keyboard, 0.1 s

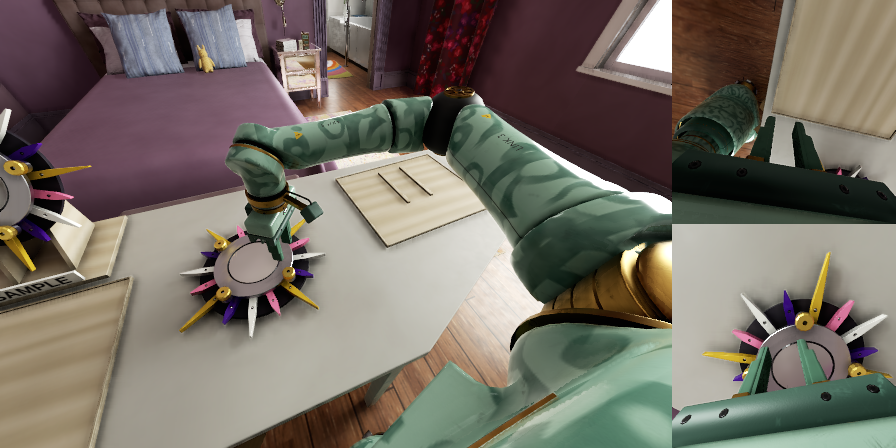R -111 391 311, 0 100 0, -24 0 -97, 36. L -382 304 -32, 1 100 -1, -37 1 93, 24. Base. Head -37 46. Camera 468, 0 72 69, 100 0 0

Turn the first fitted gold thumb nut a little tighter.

R> a2 w5 q9
